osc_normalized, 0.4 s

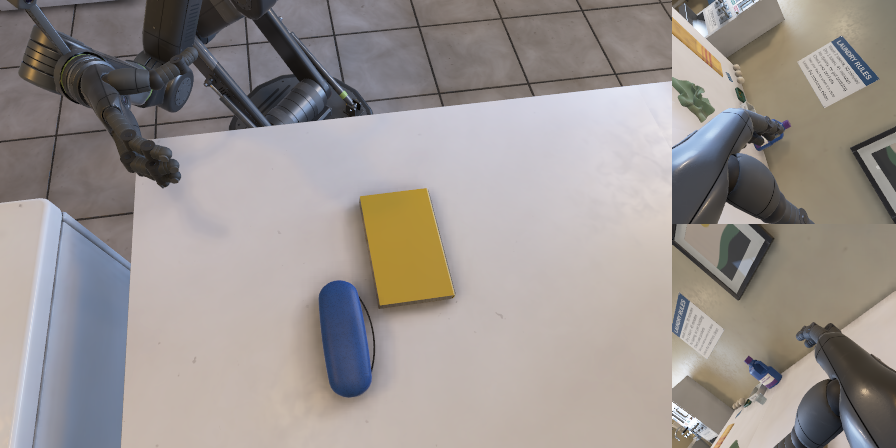R 327 -517 252, 78 63 5, 61 -78 14, 96, tips 15 -36 106, 21 130 107, 4 131 108, -13 131 105, -30 124 85. L 464 -64 416, 50 -85 16, -87 -50 5, 96, tips 15 12 123, 21 -106 124, 4 -106 125, -13 -107 122, -28 -104 102. Camera 650 -682 639, -25 33 -91, 80 60 0

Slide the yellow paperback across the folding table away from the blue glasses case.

[0.311, -0.006, 0.121, -0.289, 0.123, -0.049, -1.00, 0.000, 0.000, 0.000, 0.000, 0.000, 0.000, 0.000, 0.000, 0.000, 0.000, 0.000, 0.000, 0.000, 0.000, 0.000, 0.000, 0.000, 0.000, 0.000, 0.000, 0.000, -1.00, 0.000, 0.000, 0.000, 0.000, 0.000, 0.000, 0.000, 0.000, 0.000, 0.000, 0.000, 0.000, 0.000, 0.000, 0.000]
